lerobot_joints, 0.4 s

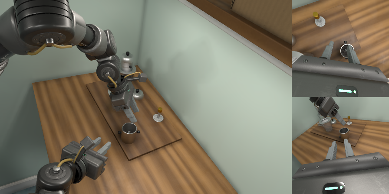R joints 75 8 -77 110 -33 -30 -90, 473 198 138, 27 89 -36, 96 -29 0, 24. L joints 133 -13 132 121 49 -6 -10, 543 370 114, 47 0 -88, 0 -100 0, 43. Torso joints 650. Camera 587 -217 710, -2 76 -65, 98 13 13
{"right_j1.pos": 75.4, "right_j2.pos": 8.4, "right_j3.pos": -77.5, "right_j4.pos": 109.7, "right_j5.pos": -33.4, "right_j6.pos": -29.7, "right_j7.pos": -89.8, "right_grip.pos": 22, "left_j1.pos": 132.6, "left_j2.pos": -13.0, "left_j3.pos": 132.4, "left_j4.pos": 121.0, "left_j5.pos": 49.3, "left_j6.pos": -6.0, "left_j7.pos": -10.1, "left_grip.pos": 39, "t1.pos": 649.6}

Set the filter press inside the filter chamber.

{"right_j1.pos": 75.6, "right_j2.pos": 8.5, "right_j3.pos": -77.4, "right_j4.pos": 109.8, "right_j5.pos": -33.5, "right_j6.pos": -29.7, "right_j7.pos": -89.6, "right_grip.pos": 22, "left_j1.pos": 127.3, "left_j2.pos": -8.0, "left_j3.pos": 129.7, "left_j4.pos": 105.0, "left_j5.pos": 42.5, "left_j6.pos": -2.6, "left_j7.pos": 10.8, "left_grip.pos": 36, "t1.pos": 648.5}
